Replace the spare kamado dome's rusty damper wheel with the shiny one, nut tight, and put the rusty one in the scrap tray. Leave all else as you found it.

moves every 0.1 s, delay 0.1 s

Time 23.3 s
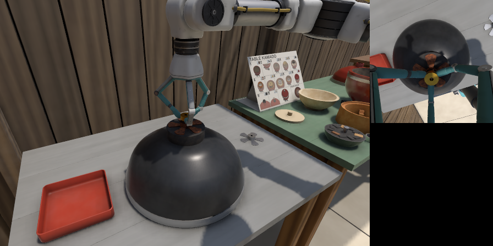C529 R501574379500600500599500483026t500481666i518509667m484509666e591505400

R501498498500515500500t500499500i500501500m498500500
R501499498500545500500t500499500i501501500m498501500e499496498
R500499499501564500500t500498499i501501499m497501500
R500499499501572500500i501501499e499493497
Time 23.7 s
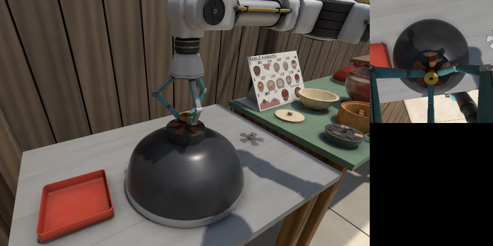C529 R501574379500600500597500477030t500478666i520510668m482509666e591504399

R500499499501574500500t500499499
R500499499500575500500e501492498
R500499499500575500500
R501499499500575500500t500500501i501501500m499501500
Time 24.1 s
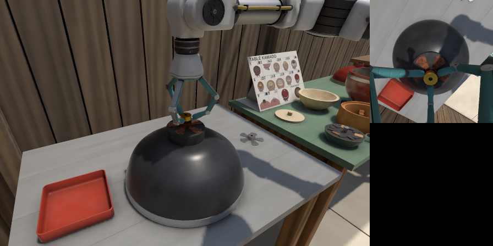C529 R501574379500600500551500414034t500476665i521510667m480510667e591502399

R500499498500574500500m499502500e498492496
R500499499500574500500t500500501
R500499499500574500500t500500501m499502501e499490496
R501499498500575500500t500499501i500501501
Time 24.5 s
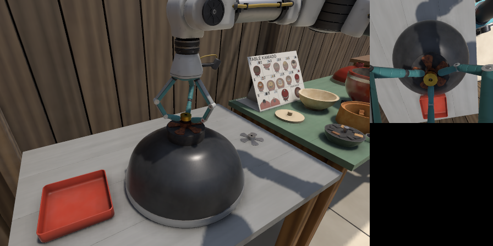C529 R501574379500600500461500408036t500476666i522511667m479511667e591498398

R500499499500575500500e499491496
R500499498500575500500
R500499499500575500500e499489495
R500500498500574500500
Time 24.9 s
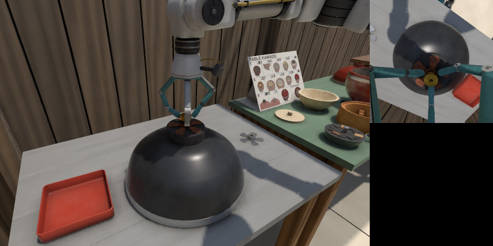C529 R501574379500600500406500466037t500475667i522512668m478512668e592495397

R500499499500574500500e499486493
R500499498500574500500
R500498499500575500500e498486491
R500500498500575500500
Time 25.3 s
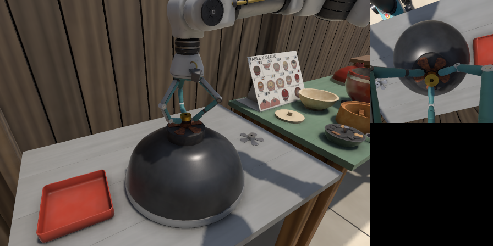C529 R501574379500600500407500537037t500475667i522512668m478512668e592491396

R500500499500575500500e498487491
R500499499500575500500
R501498498500574500500e497484488
R501499498500574500500
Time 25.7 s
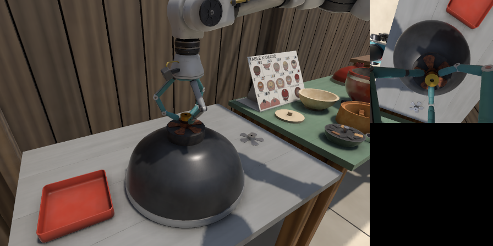C529 R501575379500600500465500594037t500475667i522512668m478512668e591486393

R500499499500574500500e497483485
R500500498500568500500t500504500i496498500m504498500
R500499499500549500500t500505500i495498500
R500499499500529500500t500505500i495498500m504498500
